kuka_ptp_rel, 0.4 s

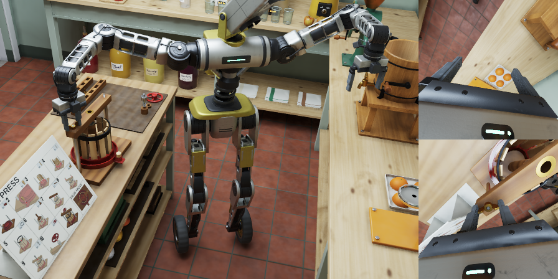R joints 61 114 -70 86 102 -85 -62, 209 -647 260, 0 0 -100, -58 82 0, 43. L joints -7 119 21 95 120 -98 14, 366 424 427, 0 0 -100, 0 100 0, 110. Torso joints 481. Base. Camera 1688 -529 1273, -77 22 -60, 23 97 5

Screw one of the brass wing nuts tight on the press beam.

R: PTP_REL {A1 -1.65, A2 0.32, A3 0.69, A4 0.02, A5 0.93, A6 0.69, A7 43.12}
R: GRIP(32.8)
L: PTP_REL {A1 0.04, A2 0.03, A3 0.02, A4 -0.01, A5 0.03, A6 -0.05, A7 0.01}
